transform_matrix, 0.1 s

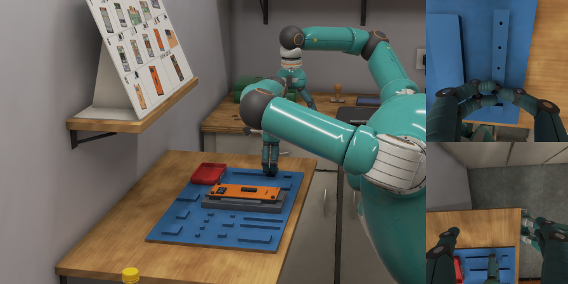R 378 -335 1030, 1 -1 -100, -100 0 -1, 126, tips 0 -75 146, 12 74 147, -12 74 147. L 400 -149 919, 0 6 -100, 0 -100 -6, 2, tips 0 11 129, 12 -10 131, -12 -6 129. Base. Camera 89 1681 1602, 24 -92 -30, -97 -25 -2
right matrix: 0.004 -1.000 0.006 0.378 -1.000 -0.004 -0.009 -0.335 0.009 -0.006 -1.000 1.030; gripper: 0.126; thumb: 0.000 -0.075 0.146; index: 0.012 0.074 0.147; middle: -0.012 0.074 0.147
left matrix: 1.000 -0.002 0.003 0.400 -0.002 -0.998 0.061 -0.149 0.003 -0.061 -0.998 0.919; gripper: 0.002; thumb: 0.000 0.011 0.129; index: 0.012 -0.010 0.131; middle: -0.012 -0.006 0.129
base: 0.000 0.000 0.000

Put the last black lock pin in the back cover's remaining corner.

left matrix: 1.000 -0.001 0.003 0.399 -0.002 -0.998 0.061 -0.148 0.003 -0.061 -0.998 0.928; gripper: 0.000; thumb: 0.000 0.008 0.127; index: 0.012 -0.006 0.129
